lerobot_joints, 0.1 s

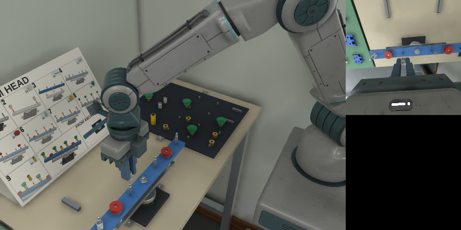R joints -54 30 -16 97 10 54 35, 444 353 171, -1 0 -100, 0 -100 0, 12. Torso joints 566. Base. Camera 97 761 738, 40 -69 -60, -86 -51 2
{"j1.pos": -54.3, "j2.pos": 30.3, "j3.pos": -16.0, "j4.pos": 97.1, "j5.pos": 10.0, "j6.pos": 54.3, "j7.pos": 34.8, "grip.pos": 11, "t1.pos": 566.0, "forward.pos": 0.0, "left.pos": 0.0, "turn_left.pos": 0.0}

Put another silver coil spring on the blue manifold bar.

{"j1.pos": -54.2, "j2.pos": 30.9, "j3.pos": -15.7, "j4.pos": 97.6, "j5.pos": 10.2, "j6.pos": 53.2, "j7.pos": 34.6, "grip.pos": 0, "t1.pos": 566.1, "forward.pos": 0.0, "left.pos": 0.1, "turn_left.pos": 0.0}
